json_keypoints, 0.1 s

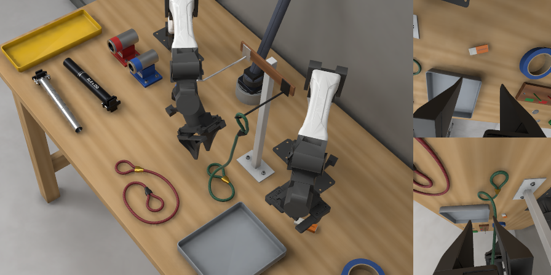R 325 154 124, -1 63 -78, -99 -12 -8, 42. L 232 466 139, 2 4 -100, -3 100 4, 75. Camera 1035 1000 1597, -40 -47 -79, -79 62 3
{"right": {"points": [326.0, 78.7, 217.2, 355.7, 157.8, 126.5, 294.1, 150.4, 121.2]}, "left": {"points": [229.6, 460.9, 258.7, 230.3, 513.0, 140.7, 233.5, 418.2, 137.0]}}

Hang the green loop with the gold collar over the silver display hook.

{"right": {"points": [298.1, 112.1, 186.7, 331.2, 178.9, 87.6, 269.1, 175.4, 84.1]}}
